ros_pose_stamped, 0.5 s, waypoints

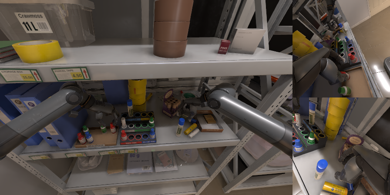R 585 -183 1104, -10 15 -98, 85 53 0, 35, tips 17 22 123, 26 73 125, 6 72 125, -13 40 66. L 502 211 1109, -4 0 -100, -41 91 1, 30, tips 17 -23 124, 26 -70 125, 6 -70 125, -13 -40 66. Base. Camera 138 5 1534, 81 4 -58, 5 -100 0
right_pose: {position: {x: 0.5854, y: -0.1833, z: 1.1039}, orientation: {x: -0.482, y: -0.871, z: -0.043, w: 0.079}}
right_gripper: {position: 0.0346}
right_thumb: {thumb_x: 0.0170, thumb_y: 0.0215, thumb_z: 0.1232}
right_index: {index_x: 0.0259, index_y: 0.0728, index_z: 0.1246}
right_middle: {middle_x: 0.0056, middle_y: 0.0724, middle_z: 0.1249}
right_ring: {ring_x: -0.0131, ring_y: 0.0401, ring_z: 0.0664}
left_pose: {position: {x: 0.5024, y: 0.2110, z: 1.1091}, orientation: {x: 0.211, y: -0.977, z: -0.003, w: 0.018}}
left_gripper: {position: 0.0303}
left_thumb: {thumb_x: 0.0166, thumb_y: -0.0235, thumb_z: 0.1237}
left_index: {index_x: 0.0257, index_y: -0.0704, index_z: 0.1246}
left_middle: {middle_x: 0.0056, middle_y: -0.0703, middle_z: 0.1249}
left_ring: {ring_x: -0.0131, ring_y: -0.0403, ring_z: 0.0663}
base: {forward: 0.0000, left: 0.0000, turn_left: 0.000}

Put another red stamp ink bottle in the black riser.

right_pose: {position: {x: 0.5861, y: -0.1841, z: 1.1035}, orientation: {x: -0.484, y: -0.871, z: -0.039, w: 0.078}}
right_thumb: {thumb_x: 0.0171, thumb_y: 0.0222, thumb_z: 0.1232}
right_index: {index_x: 0.0256, index_y: 0.0729, index_z: 0.1246}
right_middle: {middle_x: 0.0056, middle_y: 0.0717, middle_z: 0.1248}
right_ring: {ring_x: -0.0134, ring_y: 0.0408, ring_z: 0.0658}
left_pose: {position: {x: 0.5304, y: 0.2125, z: 1.1131}, orientation: {x: 0.309, y: -0.951, z: 0.000, w: 0.000}}
left_gripper: {position: 0.0302}
left_thumb: {thumb_x: 0.0167, thumb_y: -0.0236, thumb_z: 0.1236}
left_index: {index_x: 0.0261, index_y: -0.0699, index_z: 0.1246}
left_ring: {ring_x: -0.0133, ring_y: -0.0403, ring_z: 0.0660}
base: {forward: -0.0006, left: 0.0000, turn_left: 0.000}
